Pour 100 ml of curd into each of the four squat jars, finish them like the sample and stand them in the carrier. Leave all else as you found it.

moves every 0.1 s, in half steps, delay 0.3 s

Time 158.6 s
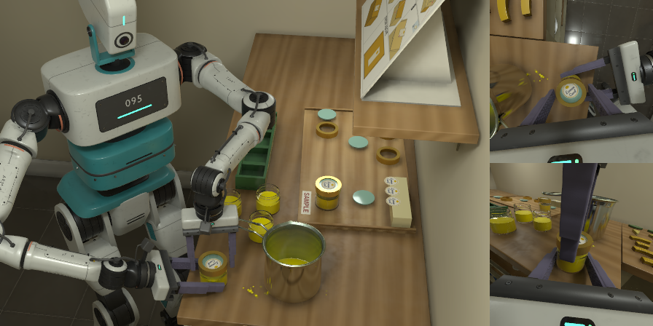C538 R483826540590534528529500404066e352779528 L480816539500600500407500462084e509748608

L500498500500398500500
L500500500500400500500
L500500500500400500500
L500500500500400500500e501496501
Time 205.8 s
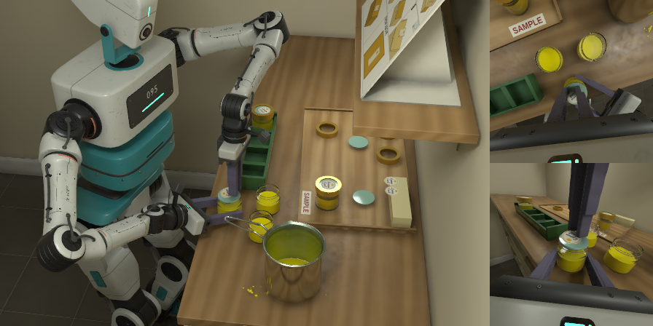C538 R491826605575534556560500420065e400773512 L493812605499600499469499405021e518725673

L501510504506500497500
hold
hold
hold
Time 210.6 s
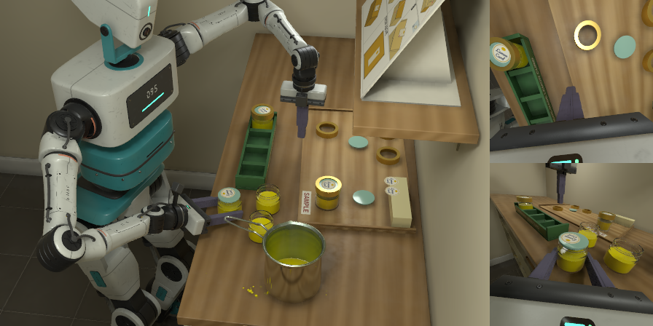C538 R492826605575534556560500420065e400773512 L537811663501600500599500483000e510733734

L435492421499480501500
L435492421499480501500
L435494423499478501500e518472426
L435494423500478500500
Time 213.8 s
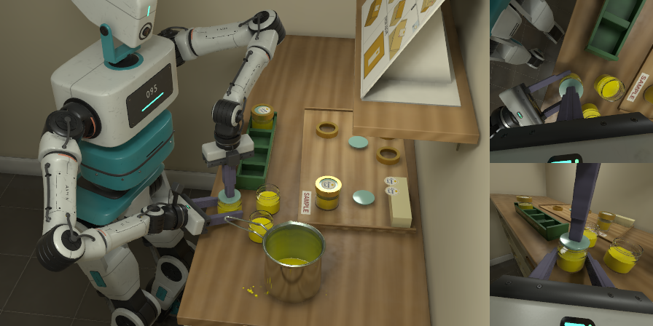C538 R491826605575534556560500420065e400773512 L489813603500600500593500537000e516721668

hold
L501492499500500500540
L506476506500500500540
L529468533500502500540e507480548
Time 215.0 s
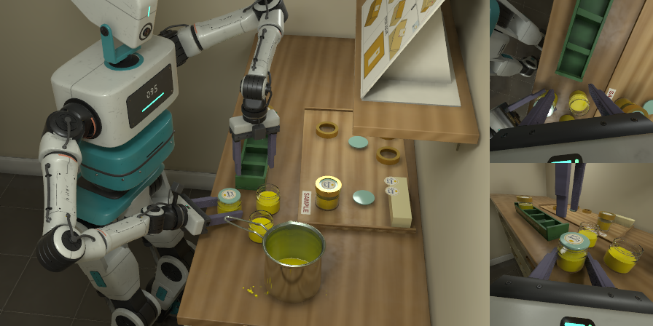C538 R491826605575534556560500420065e400772512 L510808628500600499594500533086e519721701

L568506582503504500500
L567508581500504500500
L565508582500504500500
L567508584501504499500e474518556
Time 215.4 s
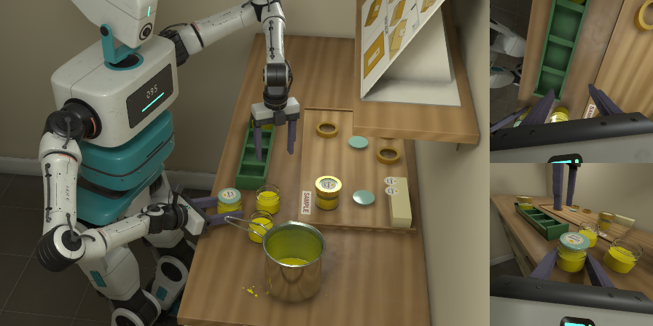C538 R491826605575534556560500420065e400772512 L525809647500600500596500530086e515727720

L568508582501504499500e475514546
L568506582501504499500
L567508584501504499500
L567508581501504499500
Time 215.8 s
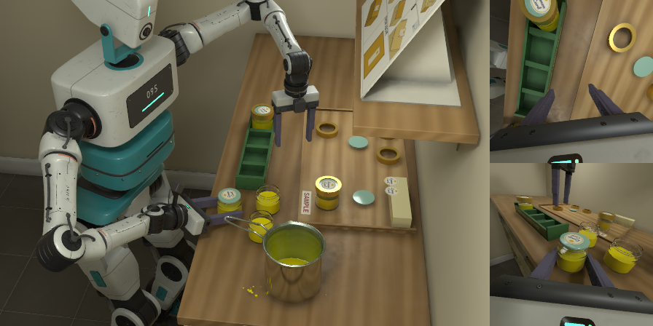C538 R491826605575534556560500420065e400773512 L540811665499600499596501526086e510732733

L567508581501504499500
L567506581501506499500e490506513
L564506578e493500507
L549504561501502499500
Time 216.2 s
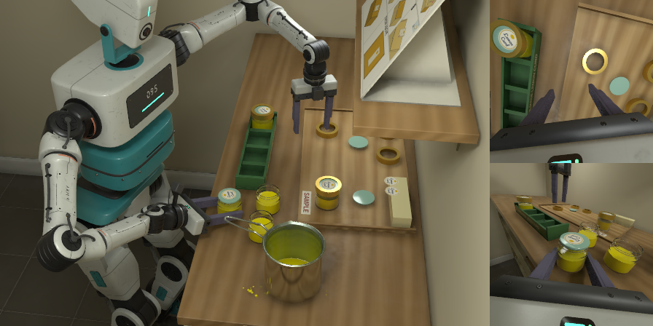C538 R491826605575534556560500420065e400772512 L556813686499600500597501523086e506736740

L533504540501502499500
L517502519
hold
hold
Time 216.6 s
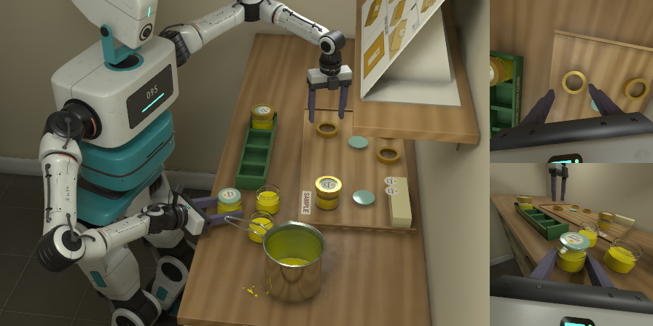C538 R491826605575534556560500420065e400773512 L566814697499600500598501521086e505737741

hold
hold
hold
hold
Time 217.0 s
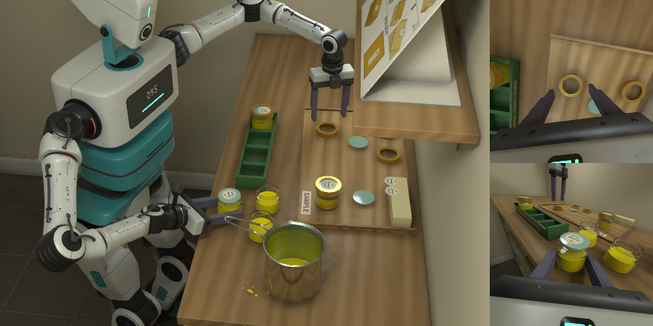C538 R491826605575534556560500420065e400773512 L566814698500600500598500521086e505737741

L500516500
L500534500
L500548500
L499550499
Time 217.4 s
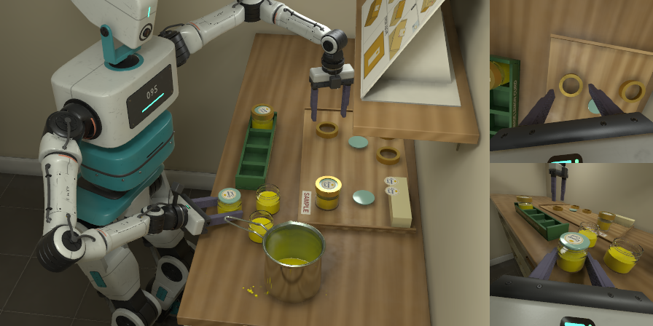C538 R491826605575534556560500420065e400773512 L566815698500600500598500521086e505737741

L499542499e503520500
L500530500e503516500
L500516503
hold
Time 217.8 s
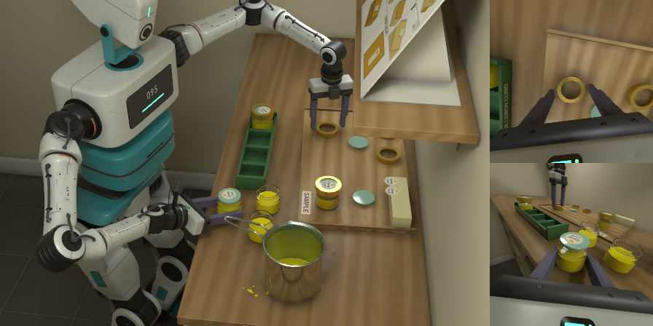C538 R491826605575534556560500420065e400773512 L566825698500600500598500521086e506741740

hold
L500500500500500500476
hold
hold
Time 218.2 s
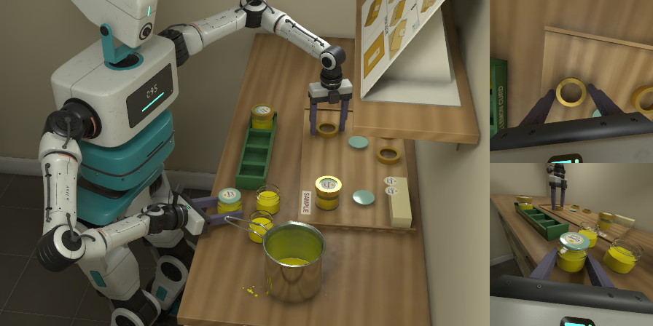C538 R492826605575534556560500420065e400772512 L566827698500600500598500521086e506742740

hold
hold
hold
hold
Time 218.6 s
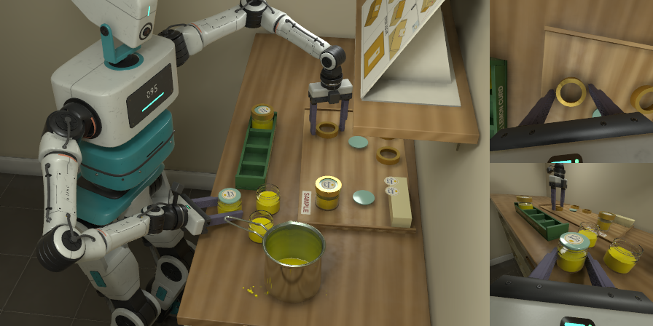C538 R492826605575534556560500420065e400772512 L566828698500600500598500521070e506742740

hold
L497484494500500500490
L490470487
L471470464500496500500
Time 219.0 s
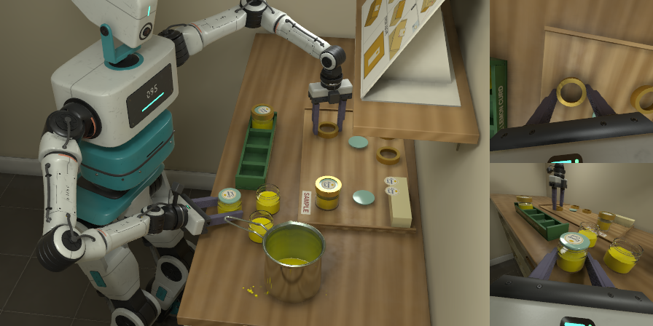C538 R492826605575534556560500420065e400772512 L566828698500600500598500521070e506742740

L449478437500492500500
L439480425500492500500
L436482422499492501500e508482486
L436482422499492501500e512482481
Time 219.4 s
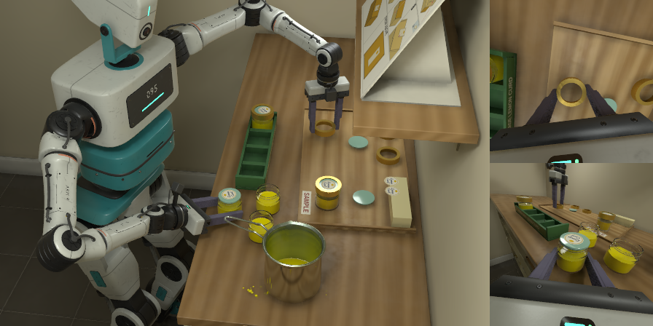C538 R492826605575534556560500420065e400773512 L560822690501600500597499524070e506740741

L435480421499492501500e517482474
L434482422500492503500e521480467
L436482422500492503500
L438482420499492501500
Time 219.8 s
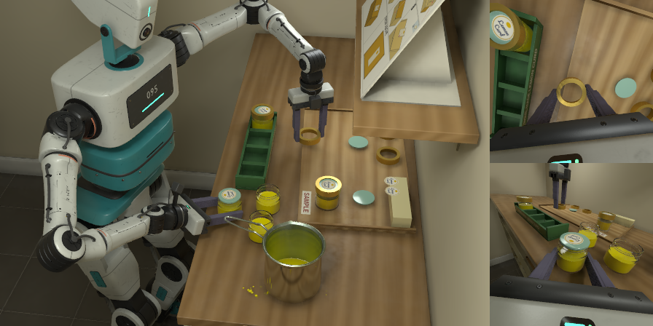C538 R492826605575534556560500420065e400773512 L546817673501600500596499530070e508737737

L436482422499492501500
L436480422499492501500
L436482422499492501500e522472437
L436482422499492501500
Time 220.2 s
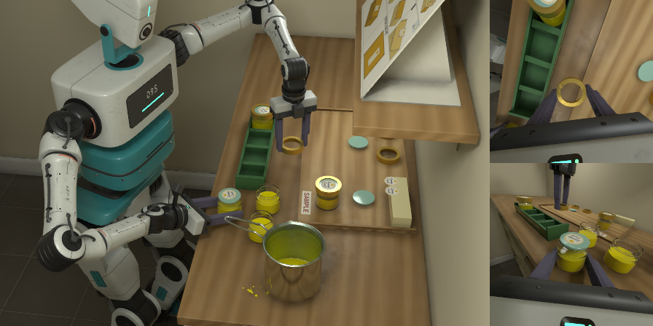C538 R492826605575534556560500420065e400773512 L530813653500600501593500536070e514732727

L436480422500492500500
L436482422500492500500
L436484422499492501500e508472419
L436486422499490501500e504474415
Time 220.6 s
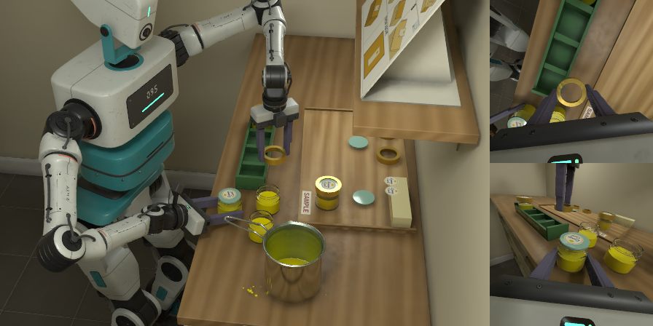C538 R492826605575534556560500420065e400773512 L517809638500600501591499541070e518727711

L436488422497490500500e498482410
L435490421497492500500e494486411
L438492420499492501500e489488411
L442498427499494501500
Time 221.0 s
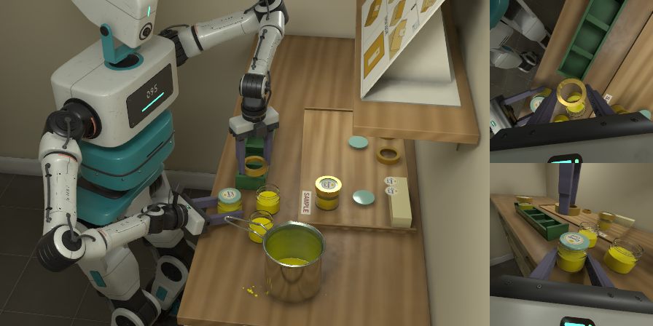C538 R492826605575534556560500420065e400773512 L503806620500600501588499548070e519721691

L452504440499494501500
L471518467
L491530489
L500522500
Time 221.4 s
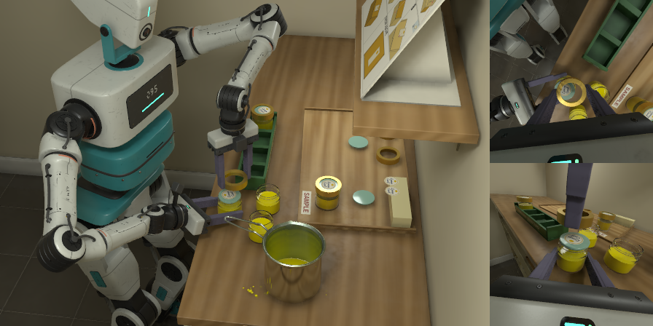C538 R492826605575534556560500420065e400773512 L490805604500600500585500552070e516720672

hold
L501500501
hold
hold
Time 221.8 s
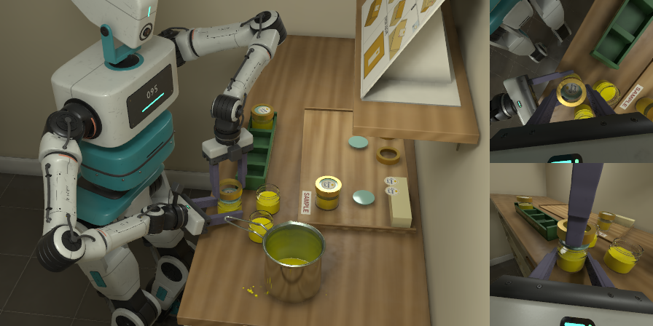C538 R491826605575534556560500420065e400773512 L489810603500600500585500553070e517722670

hold
hold
L501506499
L501514499
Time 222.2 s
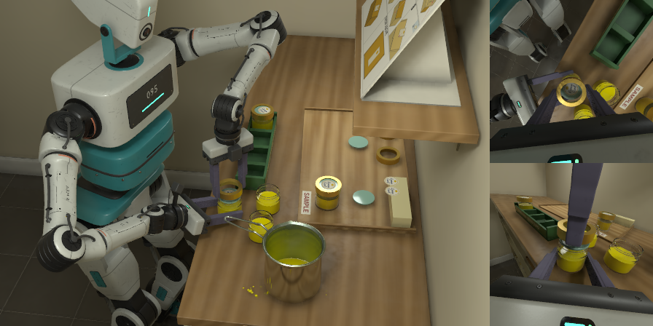C538 R491826605575534556560500420065e400773512 L489810603500600500585500553070e517722670

L501516499
L500512500
L500510500
L499510501
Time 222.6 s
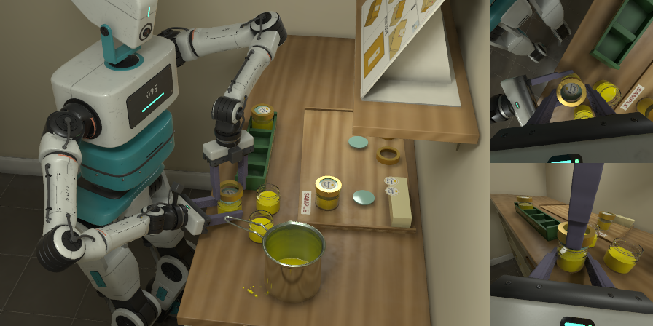C538 R491826605575534556560500420065e400773512 L489812603499600500585500553070e517723670

L499510501
L499512501
L500514500
R500500500500500500500
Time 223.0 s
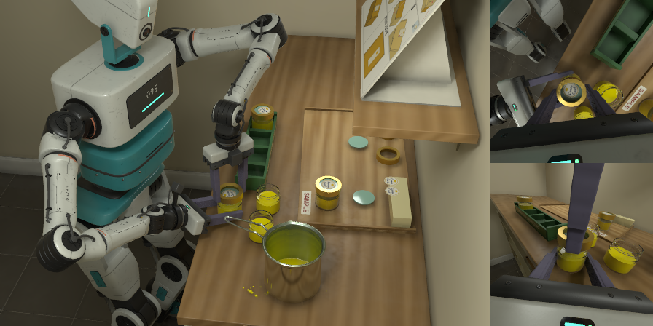C538 R491826605575534556560500420065e400773512 L489813603499600500585500553070e517724669

L500512500500500497500
hold
hold
L500502500
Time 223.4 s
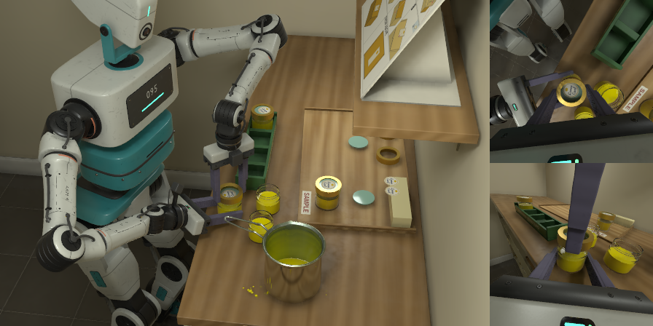C538 R491826605576534556560500420065e399773512 L489813603499600500585501552070e517725670

L500490500e494484500
L500480500
L500474500
hold
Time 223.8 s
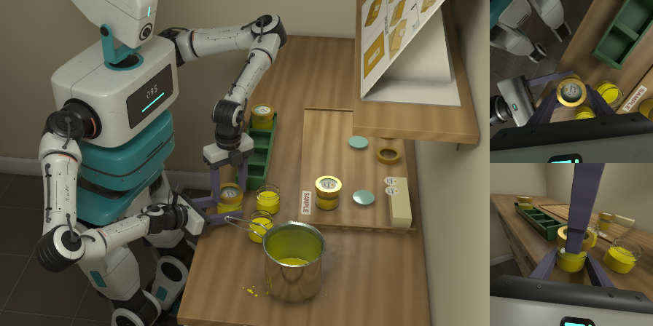C538 R491826605575534556560500420065e400773512 L489812603500600500585500553070e517723669

L501494499
hold
L500500500
hold
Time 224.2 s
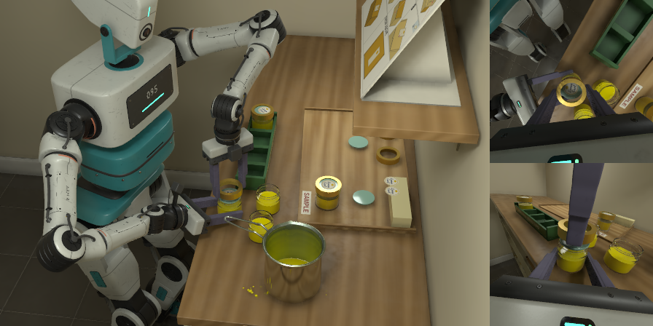C538 R491826605575534556560500420065e400773512 L489809603500600500585500553070e516721670

hold
hold
L500508500
L500516500
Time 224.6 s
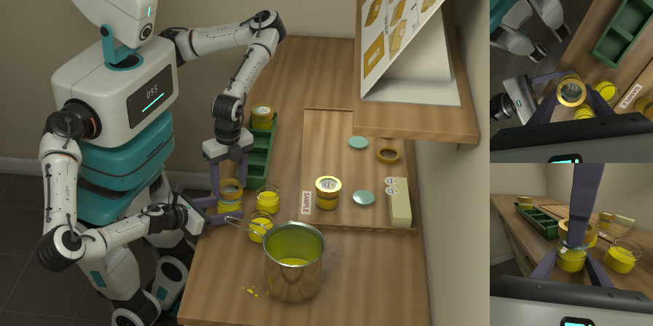C538 R491826605575534556560500420065e400773512 L489809603500600500585500552070e516721670

L500516500
L499514501
L499512501
L499510501
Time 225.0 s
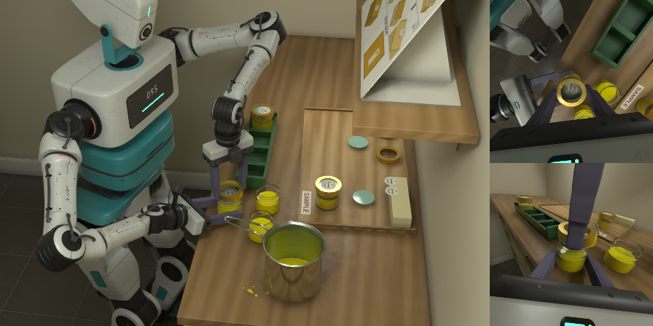C538 R491826605575534556560500420065e400773512 L489812603500600500585500553070e517723669

L499510499
L500512500
L500514500
hold
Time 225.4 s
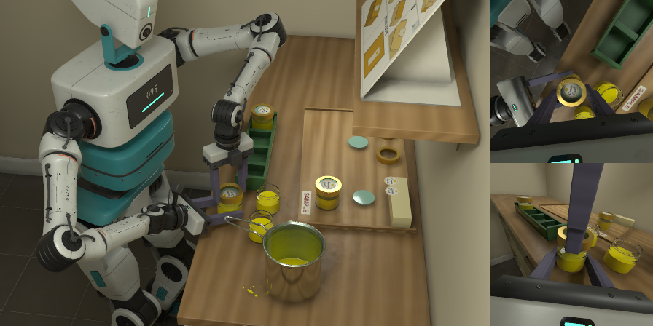C538 R491826605575534556560500420065e400773512 L489813603500600500585500552070e517724669

hold
L500502500500542500500
L500502500500586500500e504512501
L500504500500602500500
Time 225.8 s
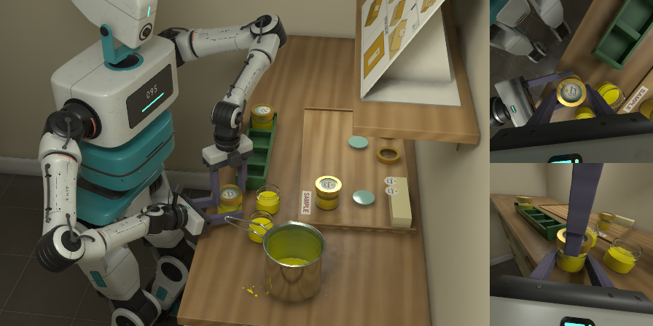C538 R491826605576534556560500420065e399773512 L489815603500600500585500553070e517724669

L500504500500604500500
L500502500500604500500e504514501
L500502500500604500500
L500504500500604500500
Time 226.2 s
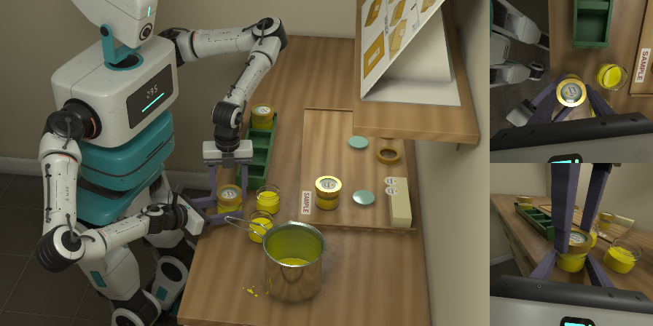C538 R491826605576534556560500420065e400773512 L489815603500600500599500485070e518728670

L500504500500604500500e503512500
L500502500500604500500
L500502500500604500500
L500502500500604500500e503510500
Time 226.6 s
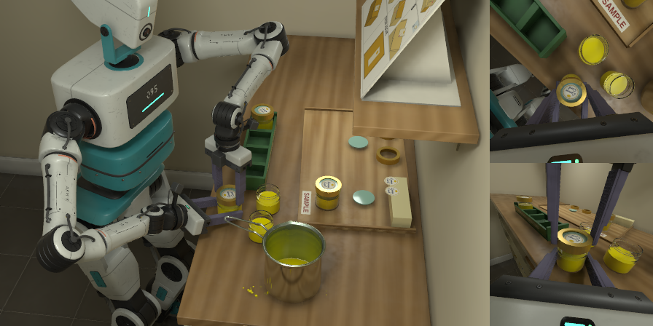C538 R491826605576534556559500420065e399773512 L489815603500600500551500414070e519730670

L500502500500604500500
L500502500500604500500
L500502500500602500500e501506501
L500502500500602500500
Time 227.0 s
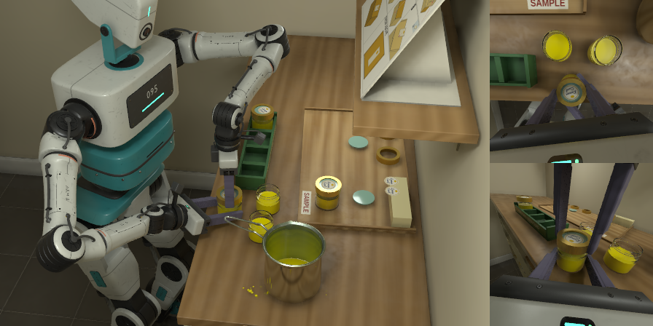C538 R491826605576534556560500420065e399773512 L489815603500600500484500401070e520733670

L500504500499602499500
L500502500499602499500
L500502500500604500500e501504501
L500504500500604500500
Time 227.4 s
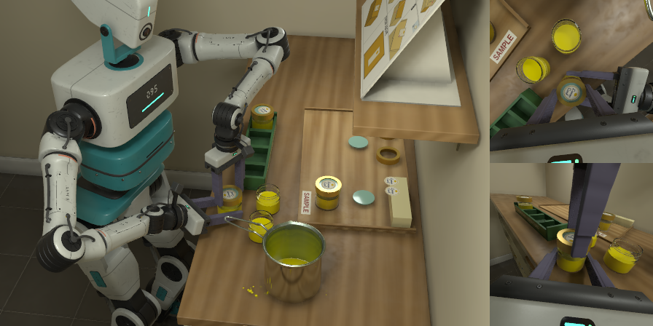C538 R491826605576534556560499420065e400773512 L489815603500600500419500441070e520735670

L500504500499596499514
L500502500500558500500
L500502500500520500500
hold
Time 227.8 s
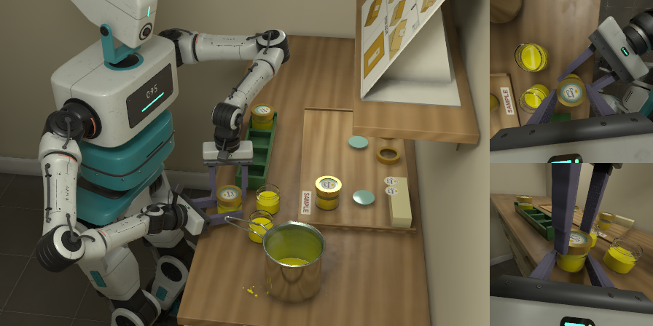C538 R491826605576534556560499420065e400773512 L489815603500600500401500514070e520737670

hold
hold
L500500500500492500500
L500500500500456500500
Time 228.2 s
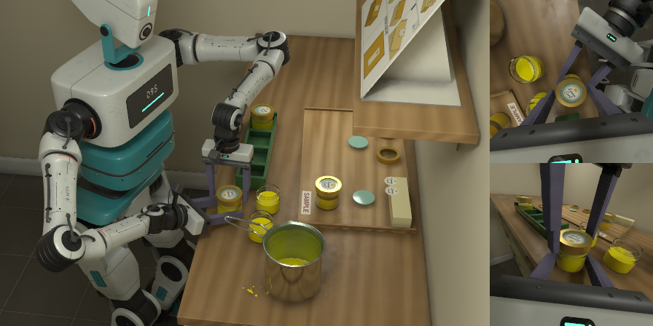C538 R491826605575534556560500420065e400773512 L489816603500600500403500523084e521738670

L500500500500418500500e500490503
L500500500500402500500
L500500500500400500500
L500500500500400500500e499488501
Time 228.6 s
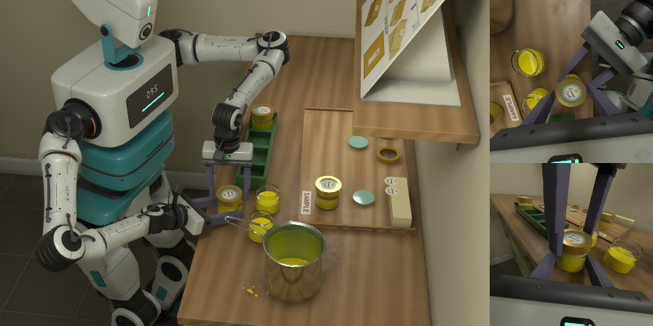C538 R491826605575534556560500420065e400773512 L489816603500600500400500490084e520737670

L500500500500400500500
L500500500500400500500
L500500500500398500500e499488501
L500500500500398500500
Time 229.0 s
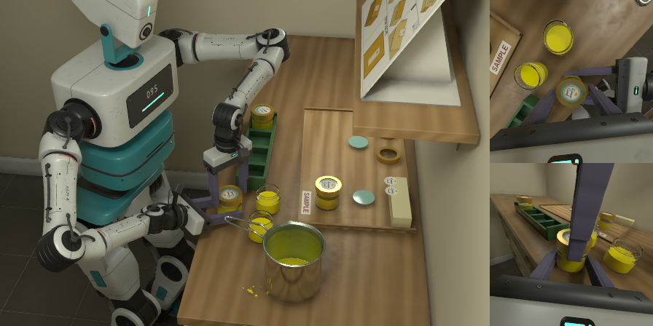C538 R491826605575534556560500420065e400773512 L489816603500600500443500418084e520735670

L500500500500400500500
L500500500500400500500e496488496
L500500500500400500500
L500500500500400500500
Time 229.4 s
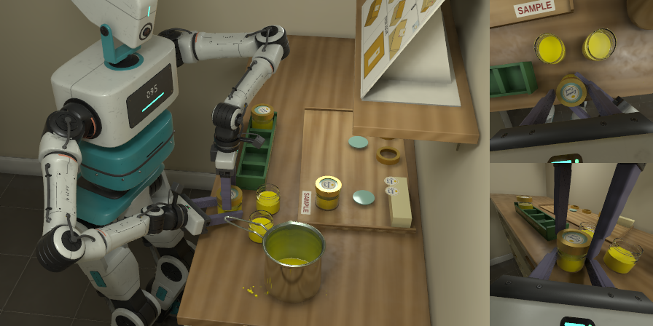C538 R491826605576534556560500420065e400773512 L489816603500600500517500401084e520733670

L500500500500398500500e496486496
L500500500500398500500
L500500500500400500500
L500500500501400501500e494486494
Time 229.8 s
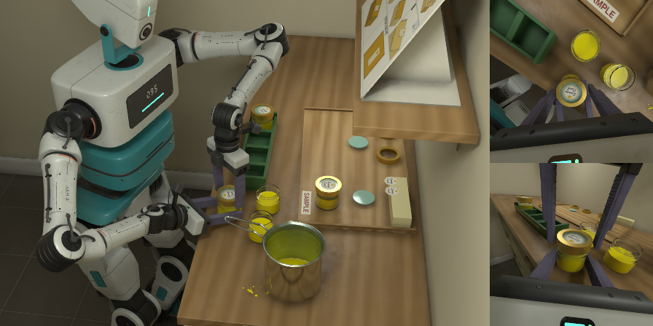C538 R491826605575534556560500420065e400773512 L489816603500600500575500434084e519730670

L500500500501400501500
L500498500500400500500
L500500500500400500500e494484497
L500500500500398500500
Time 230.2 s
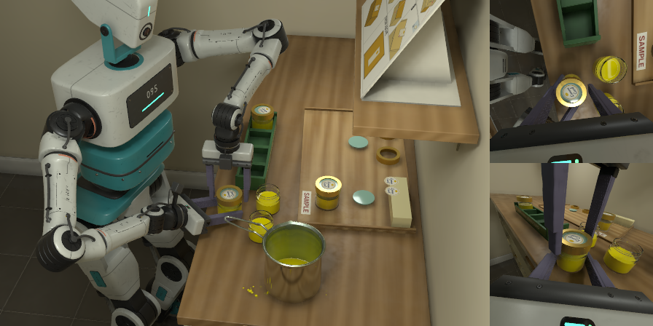C538 R491826605575534556560500420065e400773512 L489816603500600500600500505084e518727669

L500500500500398500500
L500500500500400500500e494482500
L500500500500400500500
L500500500500400500500
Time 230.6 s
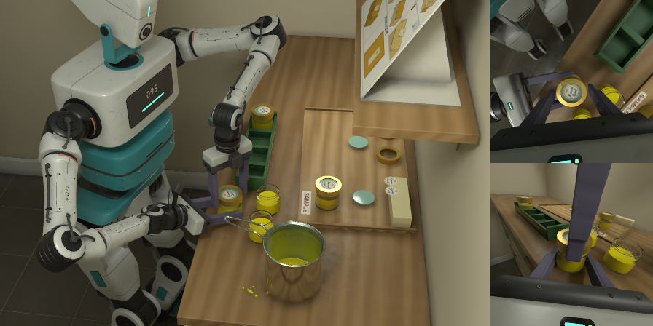C538 R491826605575534556560500420065e400773512 L489816603500600500568500573084e517724668

L500500500500400500500e490478496
L500500500500398500500
L500500500500398500500
L500500500500400500500e489476497
